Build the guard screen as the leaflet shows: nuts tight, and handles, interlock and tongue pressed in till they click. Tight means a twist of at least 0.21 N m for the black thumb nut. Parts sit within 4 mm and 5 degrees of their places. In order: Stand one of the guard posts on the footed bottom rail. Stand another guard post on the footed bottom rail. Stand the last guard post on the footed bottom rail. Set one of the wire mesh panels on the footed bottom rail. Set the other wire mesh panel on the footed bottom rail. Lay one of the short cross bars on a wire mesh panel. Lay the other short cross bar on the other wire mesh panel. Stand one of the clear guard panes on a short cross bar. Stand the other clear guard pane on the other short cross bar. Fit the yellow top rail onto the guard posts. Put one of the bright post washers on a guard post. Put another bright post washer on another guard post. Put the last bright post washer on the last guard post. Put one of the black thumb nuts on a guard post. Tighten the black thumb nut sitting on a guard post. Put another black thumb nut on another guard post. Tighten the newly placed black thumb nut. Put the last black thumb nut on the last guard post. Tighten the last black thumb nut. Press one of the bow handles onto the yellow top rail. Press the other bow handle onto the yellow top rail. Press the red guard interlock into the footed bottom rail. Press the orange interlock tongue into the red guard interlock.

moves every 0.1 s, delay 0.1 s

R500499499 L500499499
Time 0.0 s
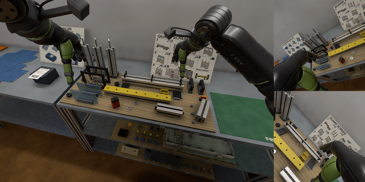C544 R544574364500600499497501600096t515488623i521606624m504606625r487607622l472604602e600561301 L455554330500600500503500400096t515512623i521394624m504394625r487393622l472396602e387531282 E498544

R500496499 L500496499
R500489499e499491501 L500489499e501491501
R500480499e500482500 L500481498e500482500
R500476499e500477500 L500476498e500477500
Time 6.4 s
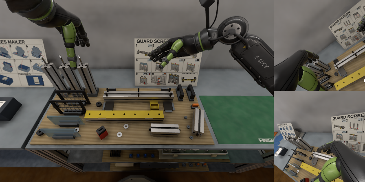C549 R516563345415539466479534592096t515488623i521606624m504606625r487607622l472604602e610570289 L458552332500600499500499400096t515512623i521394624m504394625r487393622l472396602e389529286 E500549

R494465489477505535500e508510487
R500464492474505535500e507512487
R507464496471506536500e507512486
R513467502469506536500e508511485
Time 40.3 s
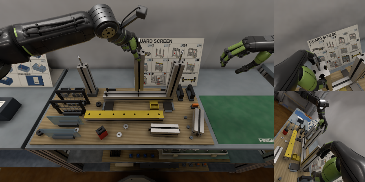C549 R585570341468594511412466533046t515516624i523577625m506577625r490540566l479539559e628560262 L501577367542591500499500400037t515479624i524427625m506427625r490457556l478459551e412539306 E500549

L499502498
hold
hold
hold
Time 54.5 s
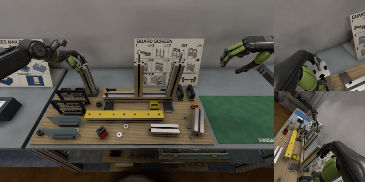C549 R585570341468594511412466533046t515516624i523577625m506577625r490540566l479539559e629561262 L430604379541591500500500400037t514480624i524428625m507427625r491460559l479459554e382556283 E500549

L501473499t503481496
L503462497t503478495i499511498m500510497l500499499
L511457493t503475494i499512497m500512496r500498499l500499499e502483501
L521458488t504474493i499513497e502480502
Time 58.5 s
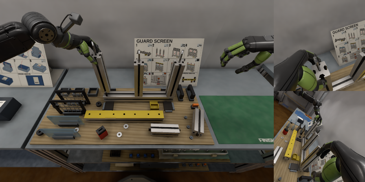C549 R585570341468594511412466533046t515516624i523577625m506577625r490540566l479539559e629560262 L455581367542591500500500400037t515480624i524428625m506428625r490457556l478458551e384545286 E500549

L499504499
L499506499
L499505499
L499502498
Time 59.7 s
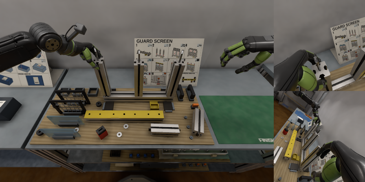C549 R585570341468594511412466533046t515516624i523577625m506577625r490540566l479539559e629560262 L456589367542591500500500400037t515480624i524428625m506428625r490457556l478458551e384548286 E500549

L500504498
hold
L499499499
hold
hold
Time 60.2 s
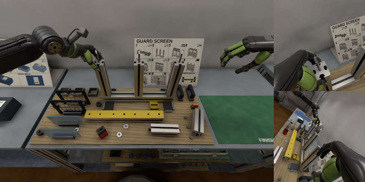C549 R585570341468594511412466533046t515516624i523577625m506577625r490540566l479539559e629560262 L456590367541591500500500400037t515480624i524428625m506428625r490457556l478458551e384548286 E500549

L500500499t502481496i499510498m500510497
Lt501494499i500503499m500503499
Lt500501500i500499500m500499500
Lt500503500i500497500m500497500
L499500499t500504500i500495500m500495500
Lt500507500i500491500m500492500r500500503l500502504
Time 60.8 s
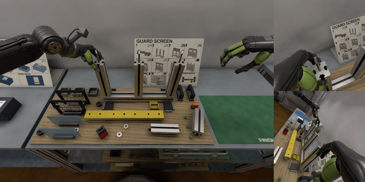C549 R585570341468594511412466533046t515516624i523577625m506577625r490540566l479539559e628561262 L456590368541591500500500400043t514483624i524425625m507425625r490457556l478458551e384549286 E500549

Lt501507500i500494500r500501504l500501503
Lt501503500m500497500r500502507l501502506
L499497498r500501504
L499485498t500498500r500499504l500500503
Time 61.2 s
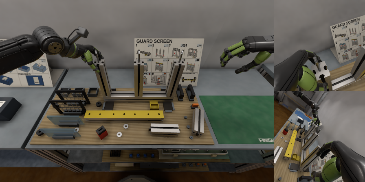C549 R585570341468594511412466533046t515516624i523577625m506577625r490540566l479539559e628561262 L456590367541591500500500400055t515489624i524419625m507419626r490459561l479460556e384549286 E500549

L497474499r500500502l500500502
L484476498500500504500r500500502l500500502
L469486498500500508500t500494500i500506500m500506500r500501502e493489490
L460501498500500509500t500488500i500512500m500512500r500501502
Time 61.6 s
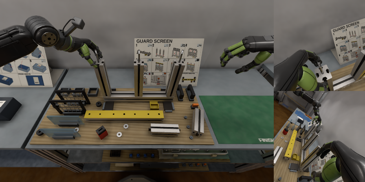C549 R585570341468594511412466533046t515516624i523577625m506577625r490540566l479539559e628561262 L451582367537593500500500400053t515487624i524419625m507419626r490459565l479461559e382545284 E500549

L458512498500500509500t500488500i500512500m500512500
L458521496500500510500t500489500i500511500
L461524493500500510500t500497500i500506500m500506500
L464526489500500510500t500497500
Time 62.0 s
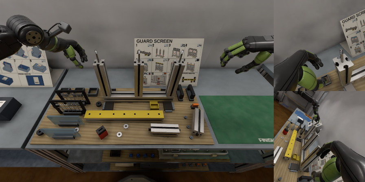C549 R585570341468594511412466533046t515516624i523577625m506577625r490540566l479539559e629561262 L433589366524597500500500400026t515474624i524433626m507432626r490460566l479461559e378547278 E500549

L466527486500500510500t500498499i499502499m500502499
L468529485500500510500t500490498i499505499m500505498r500500498l500500499
L470530486500500509500t500498500i500501500m500502500r499500500l501500500
L476529488500500508500t500494498i500503499m500504499r500500498l500500499
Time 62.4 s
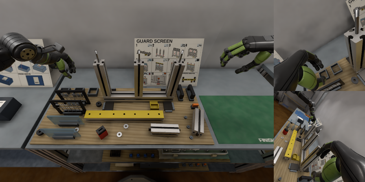C549 R585570341468594511412466533046t515516624i523577625m506577625r490540566l479539559e629561262 L419601361509600500500500400016t515468623i523438625m507437624r490460565l478461559e374550270 E500549

L483526491500500507500t500504501i500497501m500498501r500500501l500500501e496504494
L490522494500500505500t500503501e499502498
L496517497500500503500
L499510498
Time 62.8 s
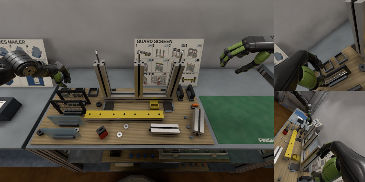C549 R585571342468594511412466533046t515516624i523577625m506577625r490540566l479539559e629561262 L412611358501600500500500400018t515470624i523436625m507436625r490460566l478461559e373552268 E500549

L500503499
hold
hold
L500508500
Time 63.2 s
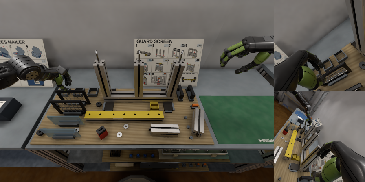C549 R585571341468594511412466533046t515516624i523577625m506577625r490540566l479539559e629561262 L412614357500600499500499400021t515471624i523435626m507436625r490460566l478461560e373553268 E500549

L500516500
L500518499
L500515499
L500512499
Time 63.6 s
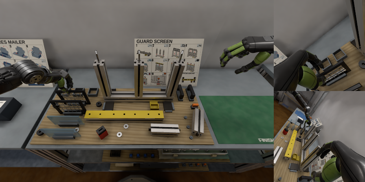C549 R585571341468594511412466533046t515516624i523577625m506577625r490540566l479539559e629561262 L412620358500600499500499400021t515471624i523435626m507436625r490460566l478461560e373554269 E500549

L500508499
L499504499
hold
L500499499
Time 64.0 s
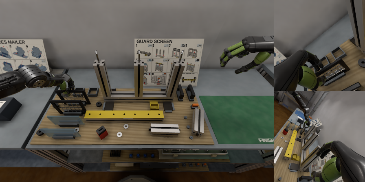C549 R585571341468594511412466533046t515516624i523577625m506577625r490540566l479539559e629561262 L412624358500600499500499400021t515471624i523435626m507436625r490460566l478461560e374556270 E500549

Lt500495500i500506500m500505500
hold
Lt500495500i500507500m500505500
Lt500495500i500507500m500505500
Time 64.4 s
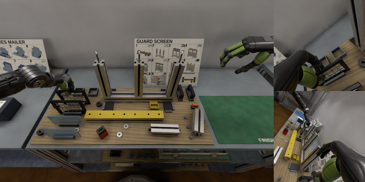C549 R585571341468594511412466533046t515516624i523577625m506577625r490540566l479539559e629561262 L412624358500600499500499400012t515467624i523440626m507440625r490460566l478461560e374556270 E500549

Lt500496500i500507500m500505500
Lt500496500i500507499m500506500
Lt500500499i500502499m500506500
Lt500495499i499504499m500501499
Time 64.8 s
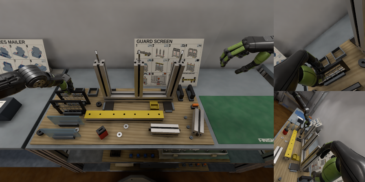C549 R585571341468594511412466533046t515516624i523577625m506577625r490540566l479539559e629561262 L412624358500600499500499400005t515466625i524446626m507446626r490460566l478461560e374556270 E500549

Lt501489497i499506498m499502498r500500498l501500498
Lt501484495i499508497m499503497r500500497
Lt501484495i498508497m499505497l501500497
Lt501485495r500500497
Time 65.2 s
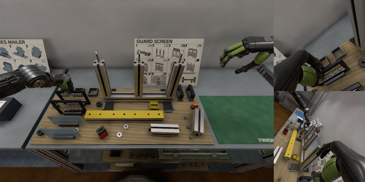C549 R585571341468594511412466533046t515516624i523577625m506577625r490540566l479539559e629561262 L412624358500600499500499400003t515464625i525446626m506445625r490460564l479461558e374556270 E500549

Lt501486495i497509497r500500497l501500498
Lr500500497l500500498
hold
L500498499r500500497l500500498
L500490499
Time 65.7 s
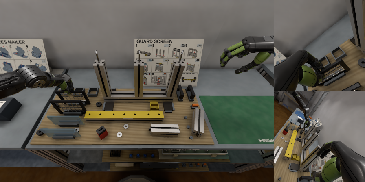C549 R585571341468594511412466533046t515516624i523577625m506577625r490540566l479539559e629561262 L412624358500600499500499400003t515464624i524446626m506445625r490460560l479461554e374556270 E500549

L500480499r500499497l500499498
L504468499
L511460499
Re500500501 L520457499r499499499l500499499e503485507
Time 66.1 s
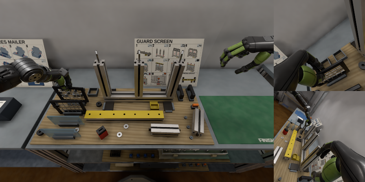C549 R585571341468594511412466533046t515516624i523577625m506577625r490540566l479539559e629561262 L414612358500600500500500400003t514464624i524447626m506445625r490459557l479460552e373553269 E500549

L527457497500501501500
L533459494
L536462490500500500500m500506497r500498499l500499499
L537467486
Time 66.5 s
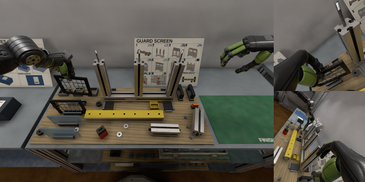C549 R585570341468594511412466533046t515516624i523577625m506577625r490540566l479539559e629560262 L427595356499600500500500400003t514464624i524447626m506445625r490458556l478458552e376546274 E500549

L538470482
L539473479
L540474477500500501500e513484517
L540475476500500502500e518480520
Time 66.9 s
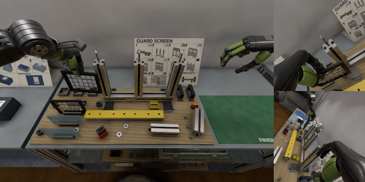C549 R585570341468594511412466533046t515516624i523577625m506577625r490540566l479539559e629560262 L444583348499600500500500400003t514464624i524447626m506445625r490457556l478458551e381541280 E500549

L541476478499501503500e523478523
L541475482499501503500
L540471488
L537468498
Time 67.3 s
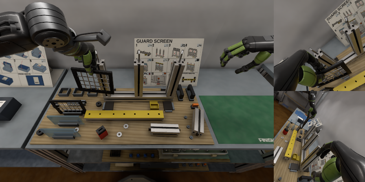C549 R585570341468594511412466533046t515516624i523577625m506577625r490540566l479539559e628560262 L462572341495600500499500400003t514464624i524447626m506445625r490457556l478458551e391531290 E500549

L533466509
L527465520
L522465528t503486495
L516467535e531484512
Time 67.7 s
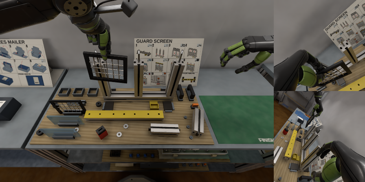C549 R585570341468594511412466533046t515516624i523577625m506577625r490540566l479539559e628560262 L473560347495600499499499400003t514464624i524447626m506445625r490457556l478458551e402525297 E500549

L512471537e530486510
L508477536
L506486532
L503499522
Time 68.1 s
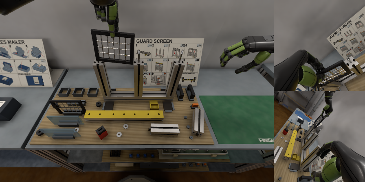C549 R585570341468594511412466533046t515516624i523577625m506577625r490540566l479539559e628560262 L479549363495600499499499400003t515464624i524447626m506445625r490457556l478458551e415519301 E500549

L500509511
L498508503
hold
hold
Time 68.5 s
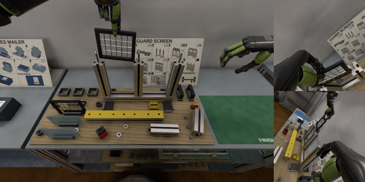C549 R585570341468594511412466533046t515516624i523577625m506577625r490540566l479539559e628560262 L480551368495600500499500400003t515464624i524447626m506445625r490457556l478458551e418521303 E500549

hold
L499499499
hold
L498500499
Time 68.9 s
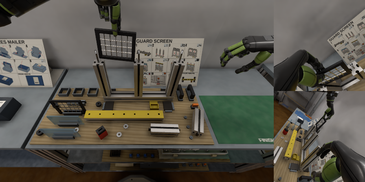C549 R585570341468594511412466533046t515516624i523577625m506577625r490540566l479539559e628560262 L480551368495600500499500400003t515464624i524447626m506445625r490457556l478458551e418521303 E500549

hold
hold
L498498499
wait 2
L499502498502495499500
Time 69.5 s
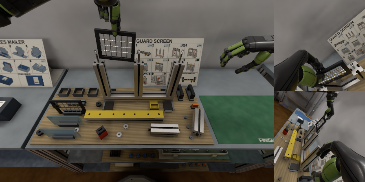C549 R585570341468594511412466533046t515516624i523577625m506577625r490540566l479539559e628560262 L479552368495600500499500400003t515464624i524447626m506445625r490457556l478458551e418521303 E500549

L499505498504492497500
L499504499504494498500
hold
hold
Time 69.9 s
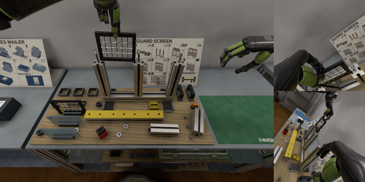C549 R585570341468594511412466533046t515516624i523577625m506577625r490540566l479539559e628560262 L479553368497600504507504400003t515464624i524447626m506445625r490457556l478458551e417522303 E500549

hold
hold
hold
L498498497
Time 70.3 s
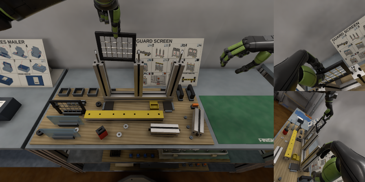C549 R585570341468594511412466533046t515516624i523577625m506577625r490540566l479539559e628560262 L479553368497600504507504400003t515464624i524447626m506445625r490457556l478458551e417522303 E500549

hold
hold
hold
L500499499
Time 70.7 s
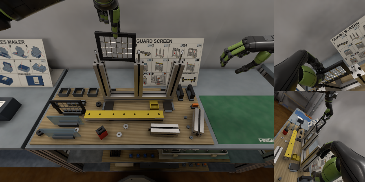C549 R585570341468594511412466533046t515516624i523577625m506577625r490540566l479539559e628560262 L479553368497600504507504400003t515464624i524447626m506445625r490457556l478458551e417522303 E500549

L500499499500500499500t504486495i498509496
L499502499
L499504498
L500504498
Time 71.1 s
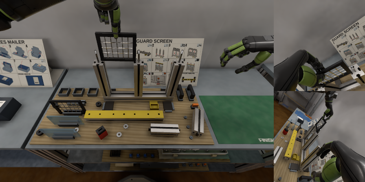C549 R585570341468594511412466533046t515516624i523577625m506577625r490540566l479539559e628560262 L480554368498600504507504400003t515464624i524447626m507445625r490457556l478458551e417522303 E500549

L501501499
L501500499
hold
hold
